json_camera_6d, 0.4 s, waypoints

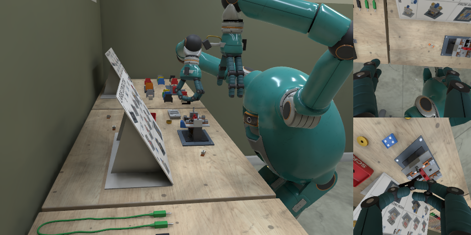R 47 -65 1135, -8 100 3, 89 9 -46, 5, tips 0 -12 130, 12 12 131, -12 7 130. L 146 -91 812, -3 95 32, -14 -32 94, 126, tips 0 75 145, 12 -74 147, -12 -74 147. Base. Camera 443, 3 -95 -32
{"right": {"position": [0.047, -0.065, 1.135], "rotation": [0.457, 0.013, 0.889, 0.886, 0.087, -0.456], "gripper": 0.005, "thumb": [0.000, -0.012, 0.130], "index": [0.012, 0.012, 0.131], "middle": [-0.012, 0.007, 0.130]}, "left": {"position": [0.146, -0.091, 0.812], "rotation": [-0.989, 0.018, -0.147, -0.145, -0.318, 0.937], "gripper": 0.126, "thumb": [0.000, 0.075, 0.145], "index": [0.012, -0.074, 0.147], "middle": [-0.012, -0.074, 0.147]}, "base": [0.000, 0.000, 0.000]}

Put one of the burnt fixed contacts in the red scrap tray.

{"right": {"position": [-0.039, -0.082, 1.177], "rotation": [0.683, 0.028, 0.730, 0.714, 0.187, -0.675], "gripper": 0.000, "thumb": [0.000, -0.009, 0.129], "index": [0.012, 0.008, 0.130], "middle": [-0.012, 0.006, 0.130]}, "left": {"position": [0.147, -0.091, 0.811], "rotation": [-0.989, 0.017, -0.147, -0.145, -0.321, 0.936], "gripper": 0.126, "thumb": [0.000, 0.075, 0.145], "index": [0.012, -0.074, 0.147], "middle": [-0.012, -0.074, 0.147]}, "base": [0.000, 0.000, 0.001]}
